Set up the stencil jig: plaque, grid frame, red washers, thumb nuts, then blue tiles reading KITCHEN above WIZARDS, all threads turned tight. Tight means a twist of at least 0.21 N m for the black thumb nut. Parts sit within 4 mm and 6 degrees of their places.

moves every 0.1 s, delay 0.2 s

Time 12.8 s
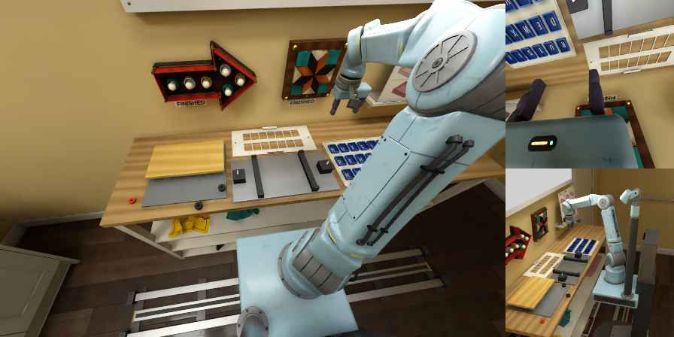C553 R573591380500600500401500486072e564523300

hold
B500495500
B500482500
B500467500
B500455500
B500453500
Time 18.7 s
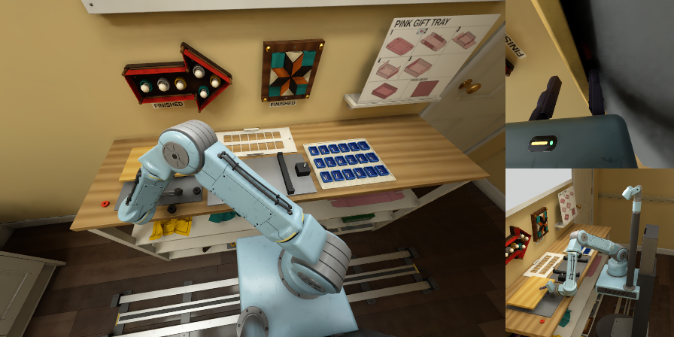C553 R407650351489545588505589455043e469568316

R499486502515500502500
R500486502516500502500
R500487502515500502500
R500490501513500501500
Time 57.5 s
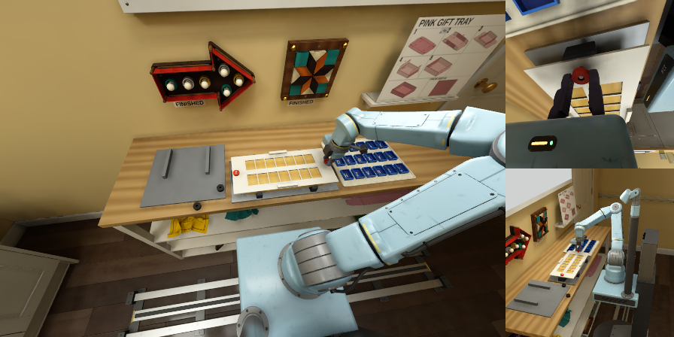C553 R580639360500600501513501401025e618553296

R500504500
hold
hold
R500500500500500500510
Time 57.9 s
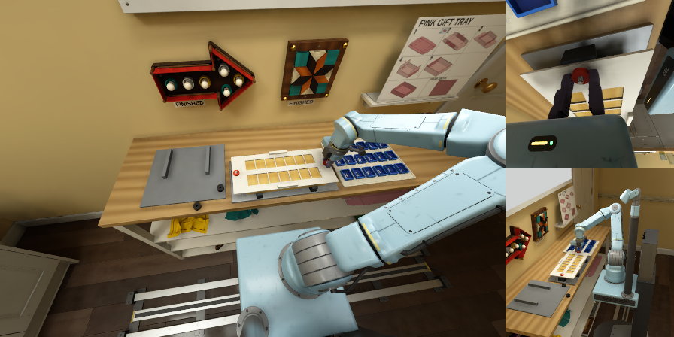C553 R580641360500600501513501401025e618553297

R500500500500500500506
hold
hold
R500499500
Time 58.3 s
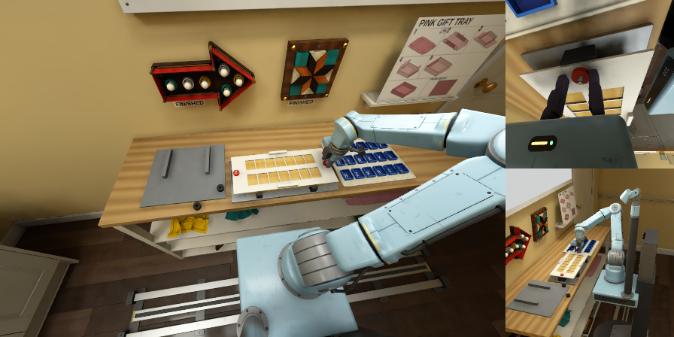C553 R580641360500600501513501401031e618553297

R500491499
R500480499500500500509e496492490
R486476496500493500500e493490493
R467481494500482500500e489490503
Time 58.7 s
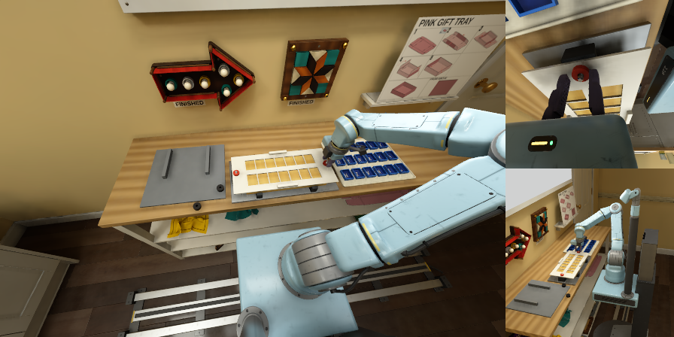C553 R580638360500600501513501401031e618553296

R450489492499473500500e487493515
R443496490499469500500e486496525
R440500489500467500500e484498531
R440501490500467500500e481500535
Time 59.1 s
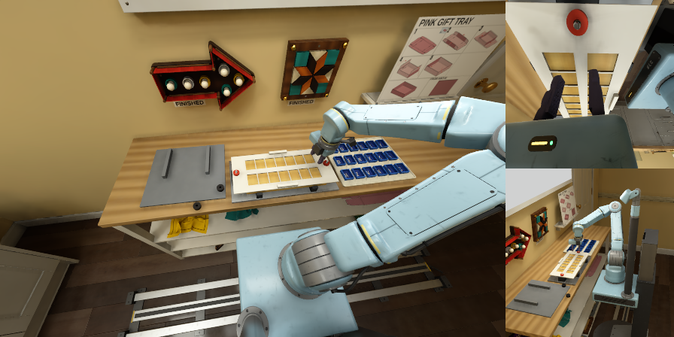C553 R564631357500600501542501409040e613548297

R439501490499467500500e477501539
R439501490499467500500e472501542
R439501489500467501500e468502542
R440501490500467501500e464503541
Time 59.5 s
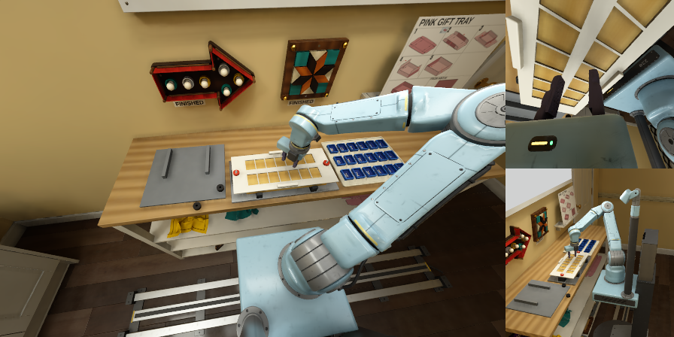C553 R538631352500600501580500440040e605548312

R441500490499468500500e458504540
R439500490499467500500e453505540
R439501490500467500500e450507536
R439501490500467500500e447508533
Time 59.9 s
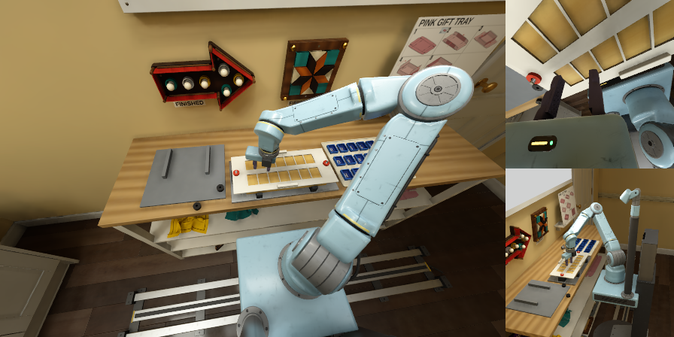C553 R512632348500600500599500485040e588549330

R439501489499467500500e445509529
R442502490500468501500e445510524
R451512492500473501500e451514521
R463524494500480500500e459518520
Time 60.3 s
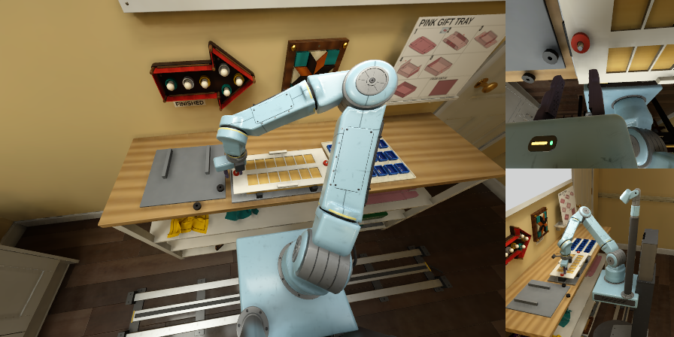C553 R483632342500600500592500540040e559553347

R480528496500489500500
R493524498500496501500
R499516500
hold
